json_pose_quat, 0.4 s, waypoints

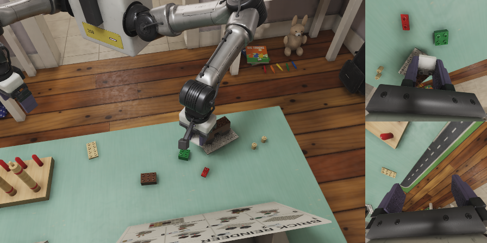R 542 94 195, 0 0 -100, 0 -100 0, 94. L 333 592 94, 0 0 -100, -4 -100 0, 30. Base. Camera 775 846 805, -51 -36 -78, -52 85 -5
{"right": {"position": [0.542, 0.094, 0.195], "rotation": [0.000, -1.000, 0.000, 0.000], "gripper": 0.094}, "left": {"position": [0.333, 0.592, 0.094], "rotation": [0.001, -1.000, 0.022, 0.001], "gripper": 0.030}, "base": [0.000, 0.000, 0.000]}

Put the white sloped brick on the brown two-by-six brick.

{"left": {"position": [0.294, 0.596, 0.102], "rotation": [0.001, -0.986, 0.168, 0.000], "gripper": 0.001}}
